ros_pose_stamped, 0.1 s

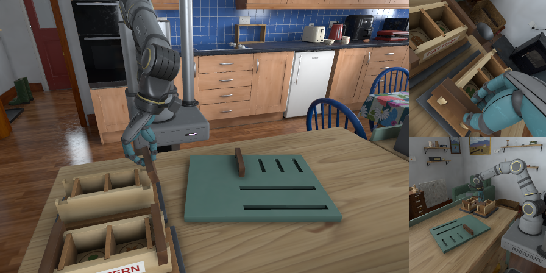R 505 -64 142, -2 27 -96, 5 -96 -27, 11, tips 13 28 104, 18 51 105, 3 52 105. Base. Camera 1011 -69 444, -86 24 -45, 27 96 0
pose: {position: {x: 0.5052, y: -0.0635, z: 0.1423}, orientation: {x: -0.990, y: -0.024, z: 0.005, w: 0.137}}
gripper: {position: 0.0112}
thumb: {thumb_x: 0.0129, thumb_y: 0.0280, thumb_z: 0.1041}
index: {index_x: 0.0180, index_y: 0.0515, index_z: 0.1052}
middle: {middle_x: 0.0033, middle_y: 0.0521, middle_z: 0.1049}
base: {forward: 0.0000, left: 0.0000, turn_left: 0.000}

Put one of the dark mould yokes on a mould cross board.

pose: {position: {x: 0.4991, y: -0.0805, z: 0.1321}, orientation: {x: -0.990, y: -0.006, z: 0.003, w: 0.140}}
gripper: {position: 0.0000}
thumb: {thumb_x: 0.0137, thumb_y: 0.0410, thumb_z: 0.0999}
index: {index_x: 0.0171, index_y: 0.0431, index_z: 0.1024}
middle: {middle_x: 0.0036, middle_y: 0.0470, middle_z: 0.1029}
base: {forward: 0.0000, left: 0.0001, turn_left: 0.000}
